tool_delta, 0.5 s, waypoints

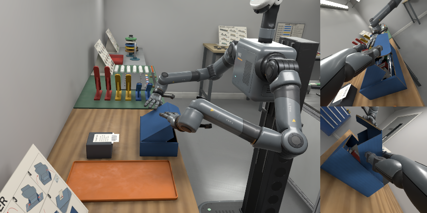R -12 624 1427, -28 84 -47, -8 -51 -86, 47, tips 71 87 86, 34 146 93, 6 156 97, -22 147 93. L 91 550 1059, -13 93 35, 29 37 -88, 47, tips 71 -87 86, 34 -145 93, 6 -156 98, -22 -147 93. Base. Camera 693, 2 37 93, 100 -5 0

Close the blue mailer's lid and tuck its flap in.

R477500513492475488502t500500500i500503493m500500500r500500500 L586428518498503506499t501500500i500500500m500499499r500500500 B500500500
